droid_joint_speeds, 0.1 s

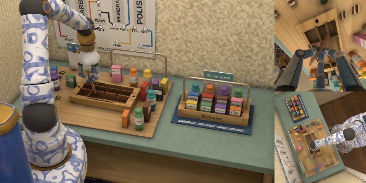R joints -23 30 -27 105 18 49 41, 512 15 114, 0 0 -100, 59 -81 0, 1, tips 0 -10 147, 5 5 145, -6 5 145. Torso joints 536. Base. Camera -830 -599 1091, 78 24 -58, 27 -96 -3

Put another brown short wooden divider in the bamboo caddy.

[0.01, 0.11, -0.17, -0.13, 0.14, 0.10, 0.53, 0.85, 0.000, 0.000, 0.000, 0.000, 0.000, 0.000, 0.000, 0.000, 0.000, 0.000, 0.000, 0.000, 0.00]
